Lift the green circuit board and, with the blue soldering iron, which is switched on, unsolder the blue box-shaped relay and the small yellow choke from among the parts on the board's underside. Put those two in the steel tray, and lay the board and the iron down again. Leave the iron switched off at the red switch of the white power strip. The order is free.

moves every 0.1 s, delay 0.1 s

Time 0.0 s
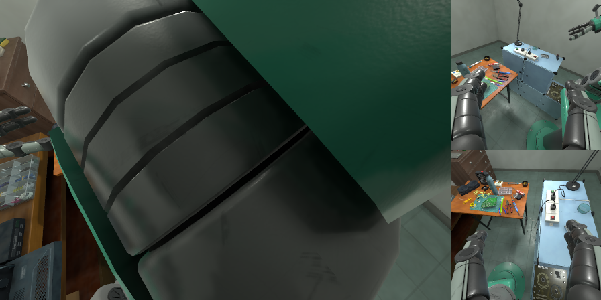C560 R517568357451565559578502562126t500425646i512574647m488574647e513506268 L404562299549538578586493449126t500575645i512426647m488426647e399521190

hold
Re496499504
Re489497511
Re484496517
Re483497520
Re484497521
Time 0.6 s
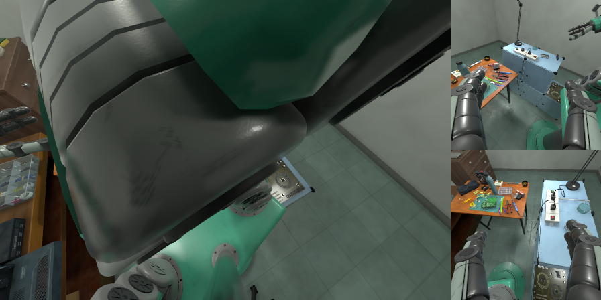C560 R517568357451565559578502562126t500425646i512574647m488574647e507505274 L404562299549538578586493450126t500575645i512426647m488426647e399521190

Re484498522
Re485499523
Re486500524
Re487501525
R498501501t500503500i500497500m500497500e488502525 L499501501
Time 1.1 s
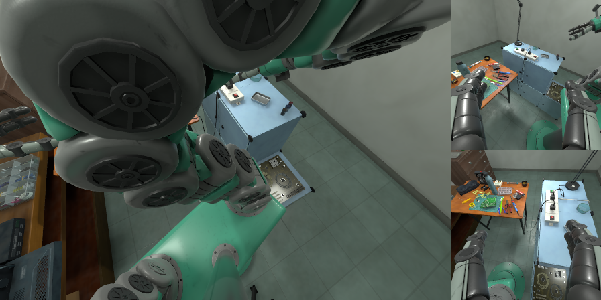C560 R517568356452565559578502562126t500425646i512574647m488574647e498505286 L404562299549538578586493450126t500575645i512426647m488426647e399521190

R493507506499499499500t500508500i500492500m500492500e489505519 L497508508499501501500
R486514511498498499500t500512500i500488500m500488500e491508510 L494515515
R483517512498497498500t500511500i500489500m500489500e492509503 L492518518499502501500
R484516512t500508500i500489500m500489500e493509499 L492518518499501502500
R485515512499499498500t500506500i500489500m500489500 L493518517499501502500
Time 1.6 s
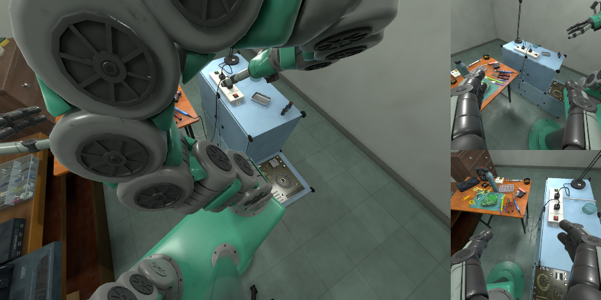C560 R511575361451567556576502565104t500439646i512559647m488559647e494509291 L401568306550540577585494448126t500575645i512426647m488426647e391523197

R484515512498499498500t500505500i500489500m500489500 L494517517499501502500
R483515512498499497500t500506500i500489500m500489500 L493517517498501502500
R483515512498499497500t500507500i500489500m500489500 L493518517498501502500
R483515512499499497500t500508500i500489500m500489500 L493518517499501502500
R484516512499499498500t500508500i500489500m500489500e501506499 L493518518499501502500
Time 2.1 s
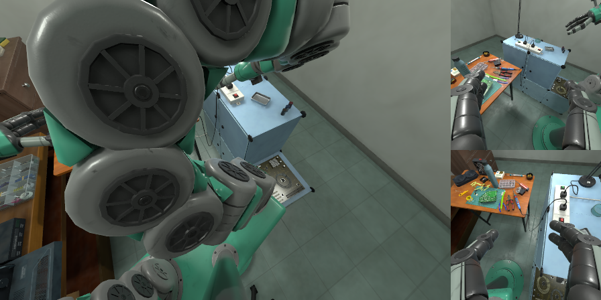C560 R502583368452570552574501567078t500448646i512543647m488543647e495511289 L397578315551543574584495445126t500575645i512426647m488426647e383526208

R483517514499499497500t500509500i500488500m500488500e494510506 L492518519499501502500
R481519515498498497500t500509500i500488500m500488500e490512510 L491520521499501502500
R479520516498498497500t500509500i500488500m500488500e500505508 L490522522498502502500
R478522517498498497500t500509499i500494499m500494499e518495506 L490524524498502502500
R472527521497498496500t500511499i500494499m500494499e524491513 L487529530498502503500
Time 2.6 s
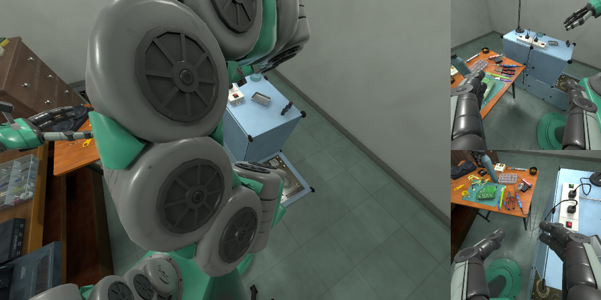C560 R492593376452574547571501570049t500461646i512527647m488527647e496514294 L392589326553547571582496442126t500575645i512426647m488426647e375530222

R467532525497497495500t500512500i500497500m500497500e514496527 L486535535498502503500
R465534526497497495500t500502500i500499500m500499500e501503535 L485538538497503503500
R465535527497497495500t500508498i500491498m500491498e492507540 L483537539497503504500
R465535527497497495500t500503500i500499500m500499500e487509543 L484538538498502504500
R464534527498497496500t500505500e483511544 L483538538498502504500
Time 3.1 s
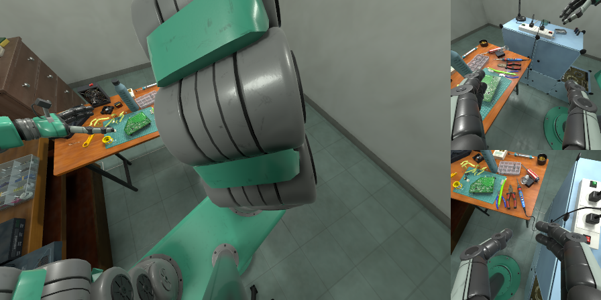C560 R475611389456581538566500575031t500473645i512521646m488521646e496515313 L384608345554553565578498437126t500575645i512426647m488426647e365540247

R464534528498497496500t500503500i500499500m500499500 L485538538498502504500
R464535527497497496500t500513496i500491497m500491497 L483538539497502504500
R466535527497497496500t500501500i500501500m500501500 L484538539498502504500
R465534528498496496500i500504501m500504501 L483538539498502504500
R465534528498496496500 L483538538498502504500
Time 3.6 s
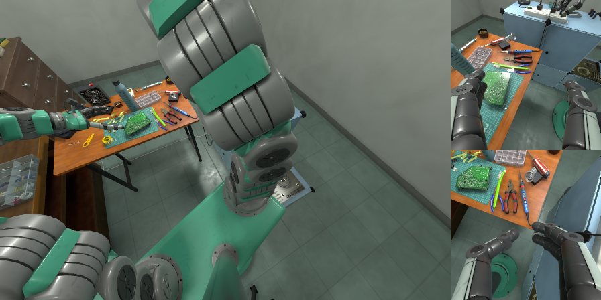C560 R456629403461587530561500579026t500478644i512521646m488521646e482525337 L375628365555559559574499432126t500575645i512426647m488426647e361554275

R465534528498496496500t500497501e468528537 L484538538498502504500
R467533527498497497500e470530534 L485537537498502504500
R469533525497497498500e475530533 L484536536498502504500
R472533523498498499500 L487536534498501504500e501532543
R475535521 L490537534499500503500e500534538
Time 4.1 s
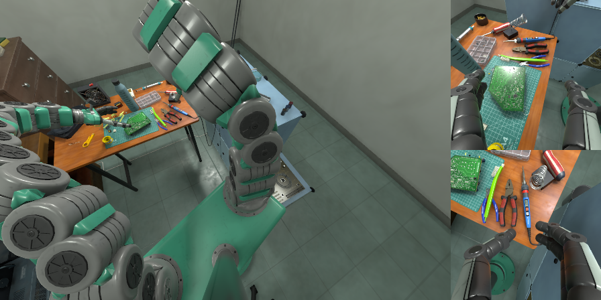C560 R439647416465591523555500583031t500475645i512524646m488524646e466541354 L367647384555565553570500428126t500575645i512426647m488426647e362572301

R478533518501500501500 L494536529500500502500
R481531515501500501500 L497532525
R487523512 L499525517
R492517508 L499516512
R496508505 L499508506
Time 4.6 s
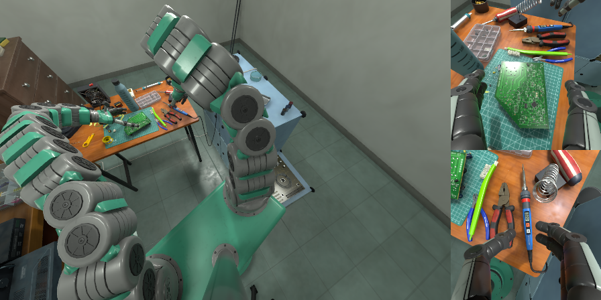C560 R430662423465591523555500583032t500475645i512524646m488524646e461552364 L366661395554566553569501428126t500575645i512426647m488426647e363588313

L500503502
hold
hold
hold
hold
R498511503500498500500 L503509504
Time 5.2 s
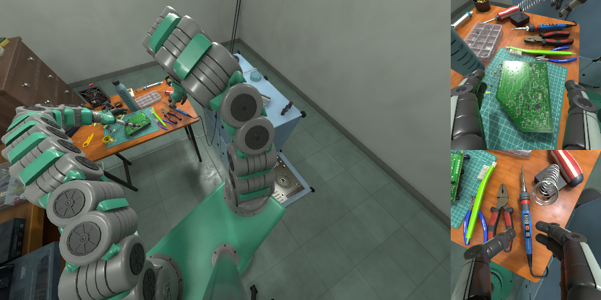C560 R429662423465591523555500583032t500475645i512524646m488524646e461552365 L366662396554566553570501428126t500575645i512426647m488426647e363589314

R495521507500497500500 L505518508
R493526508 L506523509
R492524507500499500500 L505521507
R492519505 L504518505500500500500
R494515504 L502515503
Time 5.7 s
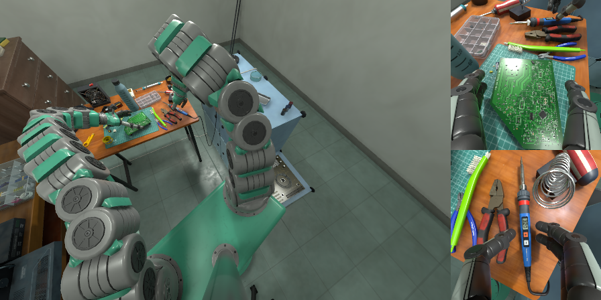C560 R426673426465591522553500585032t500475645i512524646m488524646e460561373 L368671399554566553570501428126t500575645i512426647m488426647e365597318

R496508502 L501508501
L500502500
hold
hold
Rm500501501
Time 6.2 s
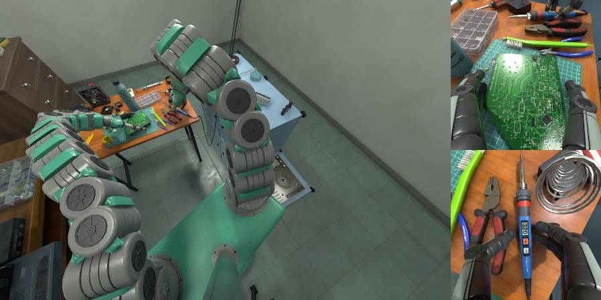C560 R425676427465591522553500585031t500475645i512524646m488524646e459562374 L368674400554566553570501428126t500575645i512426647m488426646e365599318

Rt500505500i500495500m500497501 Lt500495500i500505500m500505500
hold
Lt500495500i500505500m500505500
Rt500505500i500495500m500496500 Lt500496500i500504500m500504500
Rt500504500i500495500 Lt500496500i500505500m500505500
Rt500504500i500495500m500496500
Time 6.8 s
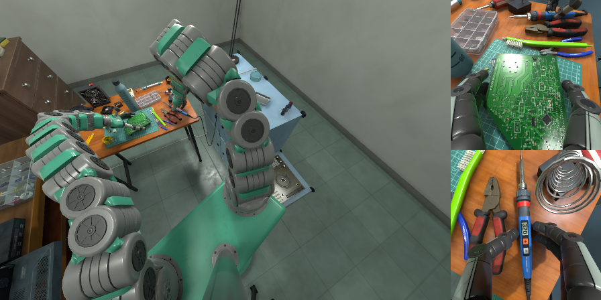C560 R425675427465591522553500585022t500481645i512518647m488523646e459562374 L368674400554566553570501428118t500568646i512433647m488433647e365599318

Rt500505500i500495500 Lt500497500i500504500m500504500
Rt500499500i500499500 Li500504500m500504500
Rt500499500m500496501 Lt500497500i500504500m500504500
Lt500496501i500503501m500503501
Rt500508497i500495498m500497499 Lt500483503i500513502m500512502
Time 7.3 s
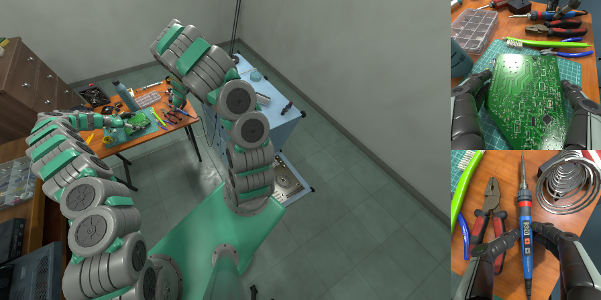C560 R425675427465591522553500585019t500482646i512515647m488521646e459562374 L368674400554566553570501428110t500565646i512438647m488438647e365599318

Rt500508498m500497499 Lt500469502i500524502m500523502
Ri500495498 Lt500465501i500527502m500526502
Rt500504499i500494498 Lt500465500i500527501m500527501
Ri500493498 Lt500463498i500521500m500530500
hold
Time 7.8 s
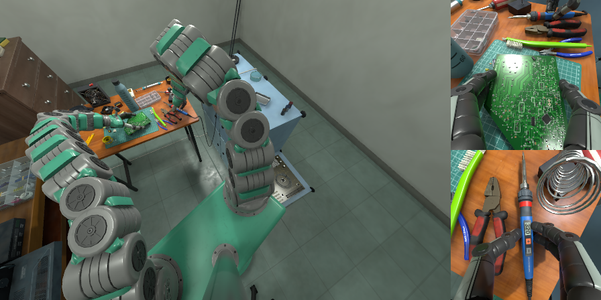C560 R425676427464591522553500585015t500485645i512515646m488520646e459562374 L368674400554565553570501428103t500562647i512445648m488440647e365599318

Lt500464498m500529500
hold
R500499500 L500498500
R501492500 L501488499
R502483498e501490490 L502477497499500500500
